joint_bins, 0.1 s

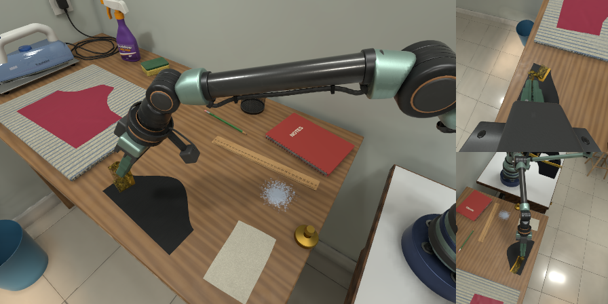R joints -25 59 45 43 13, 629 298 917, 48 23 -85, 25 -96 -12, 2. Camera 287 435 1304, 38 -56 -73, -82 -58 2

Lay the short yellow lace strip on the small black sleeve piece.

126 128 131 136 136 9
